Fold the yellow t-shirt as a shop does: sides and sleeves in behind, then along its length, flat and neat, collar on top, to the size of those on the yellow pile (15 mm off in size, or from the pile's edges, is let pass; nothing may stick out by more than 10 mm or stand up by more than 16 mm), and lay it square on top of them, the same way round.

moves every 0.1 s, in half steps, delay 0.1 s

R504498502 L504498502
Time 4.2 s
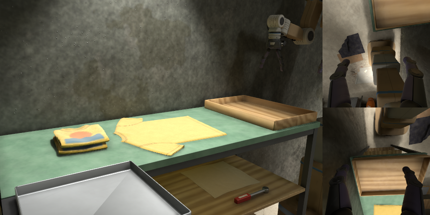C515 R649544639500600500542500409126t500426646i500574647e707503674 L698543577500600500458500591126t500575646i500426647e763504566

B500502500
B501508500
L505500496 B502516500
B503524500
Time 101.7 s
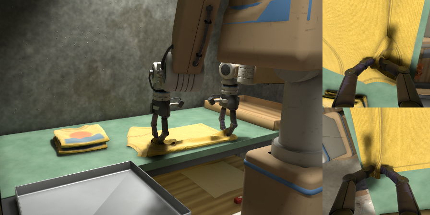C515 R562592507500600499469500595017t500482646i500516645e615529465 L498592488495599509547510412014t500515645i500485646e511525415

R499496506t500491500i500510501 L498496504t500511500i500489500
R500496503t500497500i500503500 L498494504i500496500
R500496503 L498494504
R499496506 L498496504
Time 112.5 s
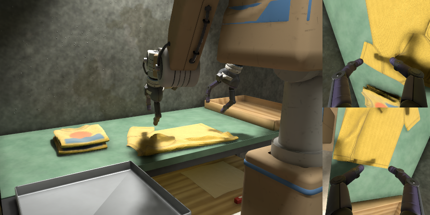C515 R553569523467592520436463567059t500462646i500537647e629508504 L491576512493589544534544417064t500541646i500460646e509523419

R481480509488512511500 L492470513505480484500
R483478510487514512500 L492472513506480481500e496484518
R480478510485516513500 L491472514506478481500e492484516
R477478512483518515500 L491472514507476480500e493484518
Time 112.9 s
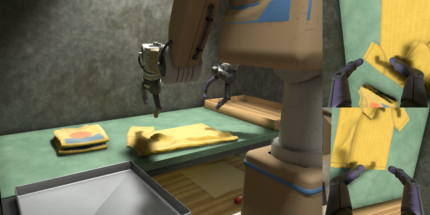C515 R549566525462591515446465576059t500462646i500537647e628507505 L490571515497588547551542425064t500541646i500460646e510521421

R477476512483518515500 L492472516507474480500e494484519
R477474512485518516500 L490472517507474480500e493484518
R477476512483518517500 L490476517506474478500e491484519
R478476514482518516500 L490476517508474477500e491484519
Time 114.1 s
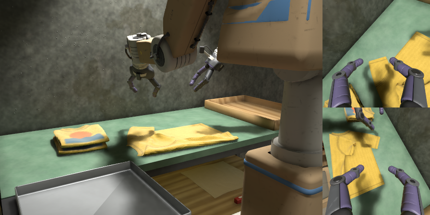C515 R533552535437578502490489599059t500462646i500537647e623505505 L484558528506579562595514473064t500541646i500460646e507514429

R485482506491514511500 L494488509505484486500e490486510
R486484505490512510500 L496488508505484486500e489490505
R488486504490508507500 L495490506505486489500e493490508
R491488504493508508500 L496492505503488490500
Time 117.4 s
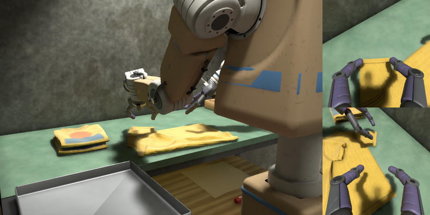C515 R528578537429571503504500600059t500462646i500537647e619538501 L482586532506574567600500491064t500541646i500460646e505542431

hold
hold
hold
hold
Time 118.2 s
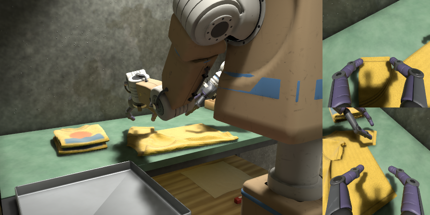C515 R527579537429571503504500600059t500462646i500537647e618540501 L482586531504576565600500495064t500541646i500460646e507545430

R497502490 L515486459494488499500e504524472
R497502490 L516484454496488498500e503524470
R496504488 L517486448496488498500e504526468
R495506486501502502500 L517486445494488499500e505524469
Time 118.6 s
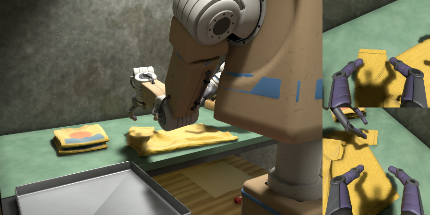C515 R527580535429571503504500600059t500462646i500537647e618541500 L485584523498578563600499504064t500541646i500460646e509551423

R495510486 L519486444493488498500e505522469
R495512486 L519488444493490498500e506520471
R492512486 L517492445494490499500
R494512485500502500500 L516494451494488499500
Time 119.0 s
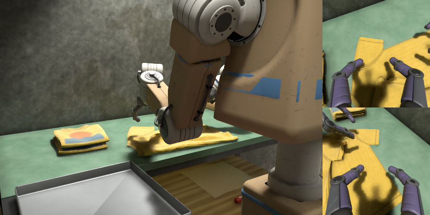C515 R526583533429570503505500600059t500462646i500537647e618543498 L489581511493580559599498513064t500541646i500460646e511557415

R495514484 L516498451493488498500
R495516486 L517502448493488498500
R495518486 L517504445493488500500
R495518486 L518506443493488500500
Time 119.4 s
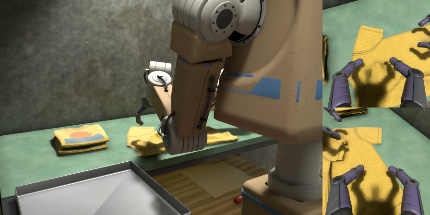C515 R524586530429570504505500600059t500462646i500537647e618545496 L492581500489583555598498522064t500541646i500460646e512561408

R495516486500502500500 L518508443494488499500
R495516486 L519510441493488498500
R496516488 L518510443493488498500
R497514490 L517512445494488499500
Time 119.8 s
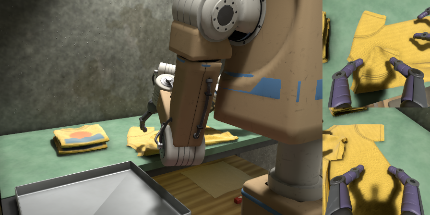C515 R523591528429571504506500600059t500462646i500537647e618547493 L496583488485585551595499531064t500541646i500460646e510564398

R497512492 L515510452494488499500
R497510492 L512508462493488498500
R499506496 L510506473493488498500
R502502496 L507502482494490499500
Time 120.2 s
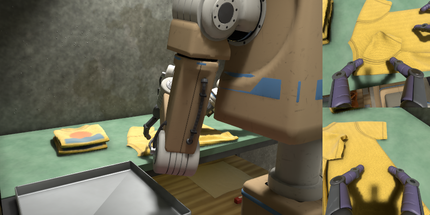C515 R522594526429571504506500600059t500462646i500537647e617548492 L499586478481587546592499540064t500541646i500460646e507565391

R502500496 L503500490497494500500
L502498496
hold
hold
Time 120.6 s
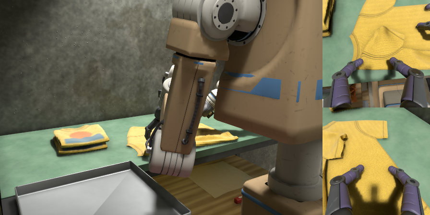C515 R522595526429571504506500600059t500462646i500537647e618549492 L500586475479588543590500544064t500541646i500460646e505565390

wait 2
L500498500
R500498500
hold
R502496499 L502498499
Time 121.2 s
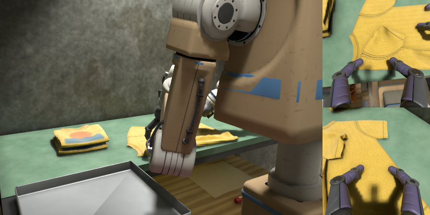C515 R522595526429571504506500600059t500462646i500537647e617549492 L500586475479588542590500544064t500541646i500460646e505565391

hold
hold
L500500500498500501500
L500502500497500500500
R502498499 L500506500497500500500
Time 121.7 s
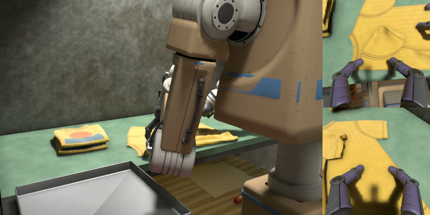C515 R522595526429571504506500600059t500462646i500537647e617549492 L500587476479588542590500544064t500541646i500460646e505565391

R502500499503500500500 L500510500497500500500
L500512503497500500500
L500514503494500499500
R502498499 L500512503
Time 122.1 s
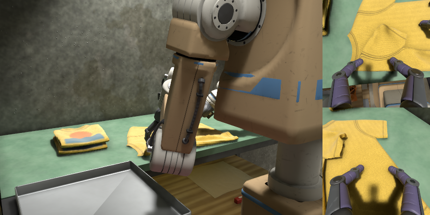C515 R522595526429570505506499600059t500462646i500537647e618549492 L500589476480589540590501544064t500541646i500460646e505565392

L498514501496500501500
R500498497 L500512500496500501500
L500510500496500498500
L500506500
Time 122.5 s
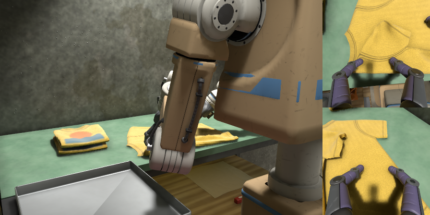C515 R522595526429570505506499600059t500462646i500537647e618549492 L499593477480591536590502544064t500541646i500460646e505565393

Rt500499500 L500504500
hold
L502498496500498500500
L502498493
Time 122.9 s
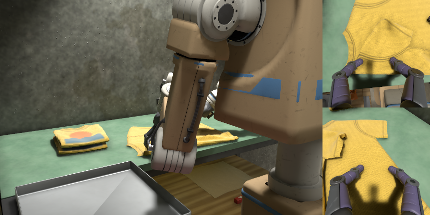C515 R522595526429570505506499600059t500462646i500537647e618549492 L499594477481591536590502544064t500541646i500460646e506565393

L502498493498496501500
L503498490498494501500
L503498488500494500500
L505498486500494500500t500501501
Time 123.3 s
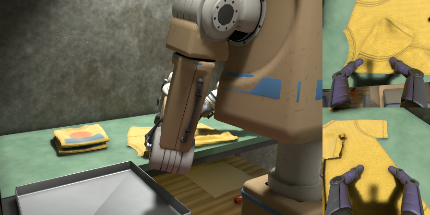C515 R522595526429570505506499600060t500461646i500537647e618549492 L499594476479592534588503547064t500541646i500460646e504565393

L505498486500492500500
L505498489500492500500
L505498489500492500500
L503498488500492500500
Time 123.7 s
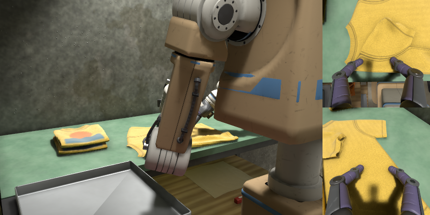C515 R522595526429570505506499600060t500461646i500537647e618549492 L500594473477592533586502552065t500542647i500460646e503564392

L503498488500494500500t500499500
L505498489500494500500
L504498492t500499499
L504498495500498500500
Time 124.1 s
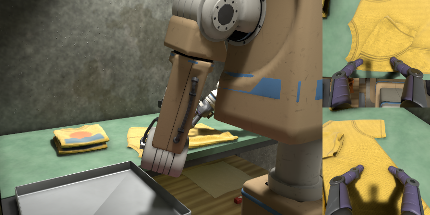C515 R522595526429570505506499600060t500461646i500537647e618549492 L501594471476591532583502556065t500542647i500460646e501564390

L504498495500498500500
hold
hold
hold
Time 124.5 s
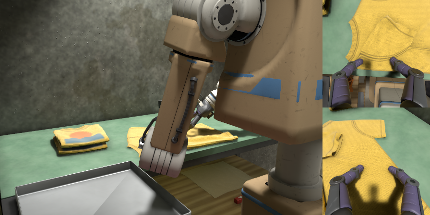C515 R522595526429570505506499600060t500461646i500537647e618549492 L501594471475591532582502557064t500541646i500460646e500564390

L500498497500498500500
L502498496
L502498493500496500500
L502498493500494500500
L502496493500494500500t500499501
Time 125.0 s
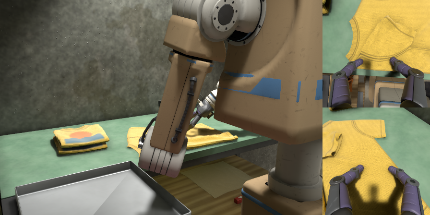C515 R522595526429570505506499600060t500461646i500537647e618549492 L502594470475591532581502559064t500541646i500460646e500564390

L504496492500496500500
Rt500500501 L502498493500496500500
L502498496
L502494496498498501500
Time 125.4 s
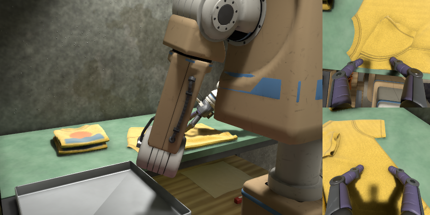C515 R522595526429570505506499600060t500461646i500537647e618549492 L502594469474591531579502562064t500541647i500460646e499564390

R502496499 L502488499
R504480502 L501480502
R506464505t500500499 L498474504t500501499
R508456511 L497466512
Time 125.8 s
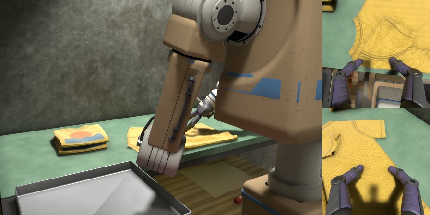C515 R522594527429570505506499600060t500461647i500537647e618549492 L502592469473592530578503562064t500540647i500460646e500564391

R512456516500498500500 L495458521503502500500
R515462521 L491456531507512502500
R515468521499498498500 L486458538512522503500
R514472519499498498500 L482466543515524507500
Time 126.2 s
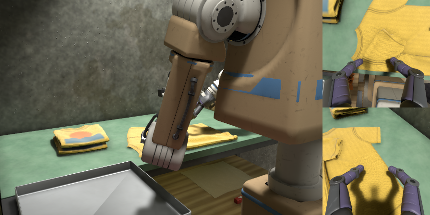C515 R524586530429570505506499600060t500461646i500537647e618546495 L500584474474591533580502559065t500541646i500460646e501563396

R513478518 L481472549516522508500
R511484515500498500500 L481480546516520508500
R509490509 L486488538515518507500
R504492502500498500500 L491492521
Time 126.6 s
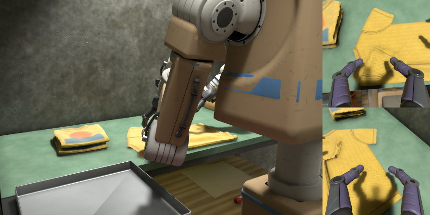C515 R527581535429571504505500600060t500461646i500537647e618542499 L496578484476585546589500545065t500541646i500460646e502562399

hold
hold
hold
L502498499
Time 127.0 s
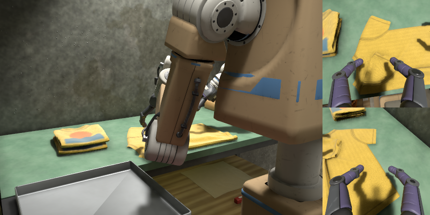C515 R527581535429571503504500600060t500461646i500537647e618542500 L495578487477583550591500541065t500541646i500460646e502562399

L500498500501502502500
L499500506503508500500
L495502514504514502500
L492504526506516501500
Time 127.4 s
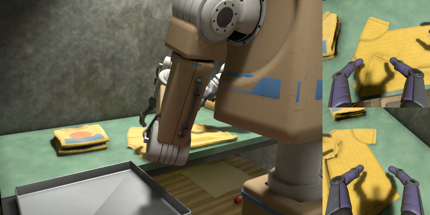C515 R527581535430571503504500600060t500461646i500537647e618542500 L495578489479583552593500537065t500541646i500460646e503563399

L487504539506516501500
L483508552506516501500
L480508561507516502500
L480510564507516502500
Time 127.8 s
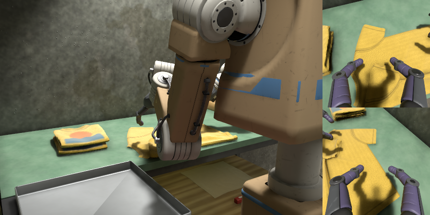C515 R527581535430571503504500600060t500461646i500537647e618542500 L492580499485581557597499526065t500541646i500460646e509562403

L477510564507518502500
L479512563507518502500
L479512560507516502500e477472544
L482512553507516502500
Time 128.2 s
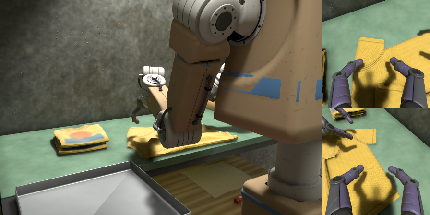C515 R527581535430571503504500600060t500461646i500537647e618542500 L487583513492578562599500513065t500541646i500460646e510558413

L483512545507516502500
L489510535506512501500
L491510529503508500500
L492512526503506500500
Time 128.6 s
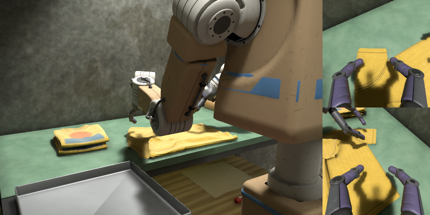C515 R527581535430571503504500600060t500461646i500537647e618542500 L484587523497576565600501503065t500541646i500460646e505553420

L490514524503506500500
L491514521503506500500
L491514519503506500500
L495512514503506500500
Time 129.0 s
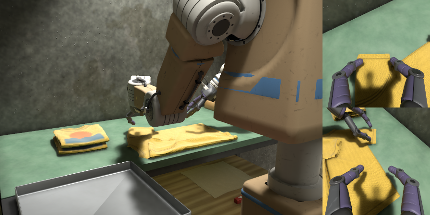C515 R527581535430571503504500600060t500461646i500537647e618542500 L482591529500575566600501498065t500541646i500460646e502548425

L497510510503504500500
L496510505501502502500
L498510501
L498508501
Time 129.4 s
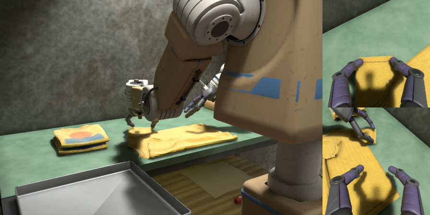C515 R527581535429571503504500600060t500461646i500537647e618542500 L481594531502575567600502495065t500541646i500460646e500545427

L500504500
L500500497
hold
hold
hold
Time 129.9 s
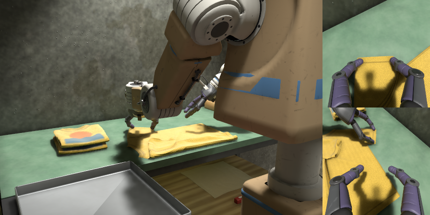C515 R527581535429571503504500600060t500461646i500537647e618542500 L481595532502574567600502495065t500541646i500460646e499545428

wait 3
L501494494
hold
L500496497
hold
hold
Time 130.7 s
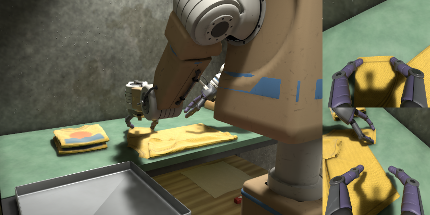C515 R527581535429571503504500600060t500461646i500537647e618542500 L481595531502575567600502495065t500541646i500460646e499545428

L502498496
L502502496
L500504497
L500506497
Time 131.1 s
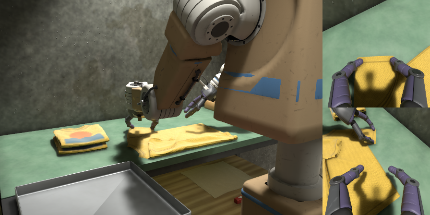C515 R527581535429571503504500600060t500461646i500537647e618542500 L481595531502574567600502495065t500541646i500460646e499545428

Lt500499501
Lt500499501
L502504496
hold
Li500499501
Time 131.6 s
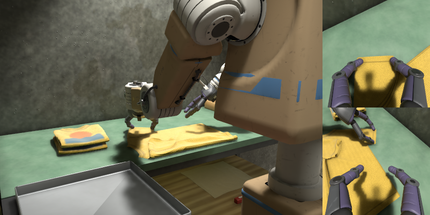C515 R527581535429571503504500600060t500461646i500537647e618541500 L481595531502574567600501495065t500541646i500460646e499545428

hold
L500504497
hold
Lt500495500i500505500
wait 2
Lt500495500i500505500
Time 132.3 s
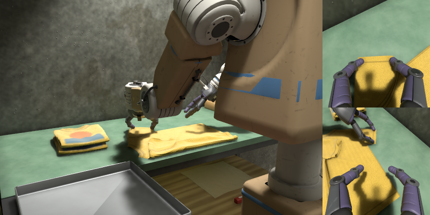C515 R527581535429571503504500600060t500461646i500537647e618541500 L481595531502574567600501495061t500540646i500462647e499545428

Lt500495500i500505500
Li500505500
Lt500499500i500506500
Li500506500
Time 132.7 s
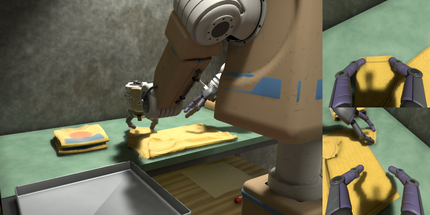C515 R527581535429571503504500600060t500461646i500537647e618541500 L481595532502574567600501495056t500539646i500467647e499545428

Li500506500
Li500506500
Lt500499500i500506500
Li500506500
Li500506500
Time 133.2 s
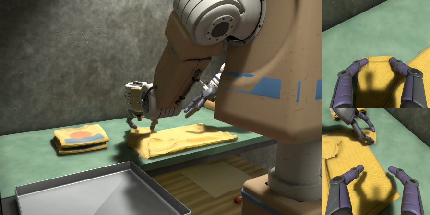C515 R527581535429571503504500600060t500461646i500537647e618542500 L481595532502574567600502495050t500540646i500473647e499545428

Li500506500
Li500506500
Li500506499
Li500506499
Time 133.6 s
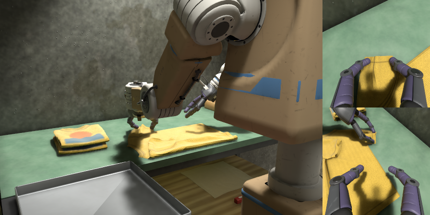C515 R527581535429571503504500600060t500461646i500537647e618542500 L481595532502574567600502495045t500540646i500479647e499545428

Li500506500
Li500505500
Li500505500
Li500505500
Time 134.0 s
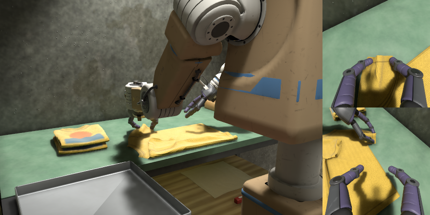C515 R527581535429571503504500600060t500461646i500537647e618542500 L481595532502574567600501495038t500540646i500485647e499545428

Li500505500
Li500505500
Li500505500
Li500505500
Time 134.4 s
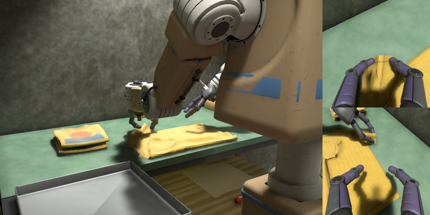C515 R527581535429571503504500600060t500461646i500537647e618542500 L481595532502574567600502495033t500540646i500490647e499545428

Li500505500
Li500505500
Li500505500
Lt500497500i500504498
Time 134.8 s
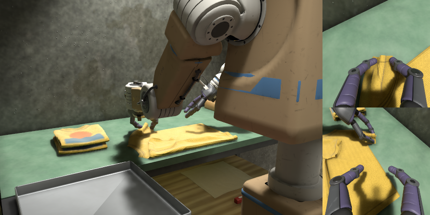C515 R527581535429571503504500600060t500461646i500537647e618542500 L481595532502574567600502495028t500540646i500496647e499545428

Lt500490499i500511494
Lt500483497i500518489
Lt500482497i500517490
Lt500485497i500513493
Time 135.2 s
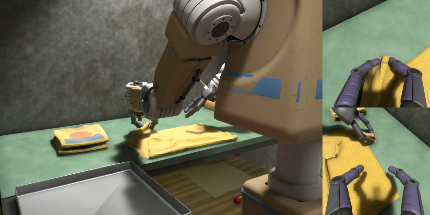C515 R527581535429571503504500600060t500461646i500537647e618542500 L481595532502574567600501495010t500534645i500507641e499545428

Lt500489498i500509496
L499504496
Lt500488497
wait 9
L499502496
L499504496
hold
hold
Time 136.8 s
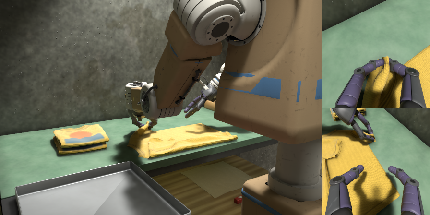C515 R527581535429571503504500600060t500461646i500537647e618541500 L481595532502574567600501495000t500528645i500512640e499545428

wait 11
L499498496
L500498493501498502500
L499494491501496502500
L499488488t500490498i500507496
L499482488500498500500t500491498i500505497
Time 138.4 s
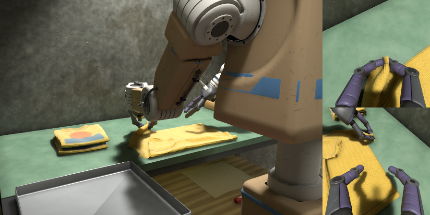C515 R527581535429571503504500600060t500461646i500537647e618542500 L481595531501574567600502497000t500528645i500511640e500546427

L499480488500496500500t500496499i500499501
L499480488t500497499i500498501
L501480487500498500500i500499501
L502476486500496500500
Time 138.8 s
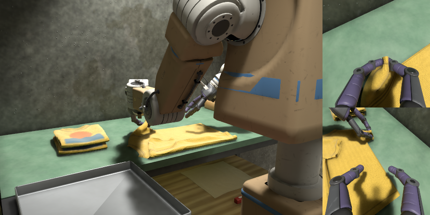C515 R527581535429571503504500600060t500461646i500537647e618542500 L480592529499574567600502499002t500528645i500509641e501548425

L504472485500494500500
L506472481500494500500
L508468477500494500500
L510468473500494500500t500497500i500503499
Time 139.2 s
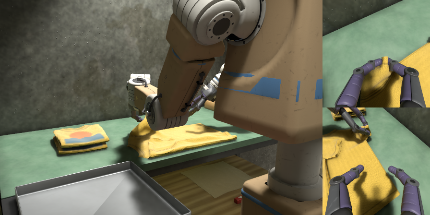C515 R527581535429571503504500600060t500461646i500537647e618542500 L481587526497574567600502503002t500527645i500508642e503551422

L510468473500494500500t500495499i500505498
L510472473499494498500t500493498i500507496
L511474475499494498500t500492498i500508495
L513478473500496500500t500490497i500510493
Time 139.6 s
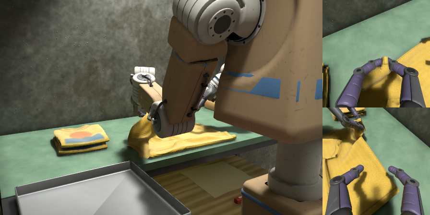C515 R527581535429571503504500600060t500461646i500537647e618542500 L483581520494574567600501507001t500527645i500509642e507554419

L514480472500496500500t500492498i500508495
L515480469500496500500t500490497i500510493
L516482468500496500500t500492498i500508495
L516484468500494500500t500494498i500506496
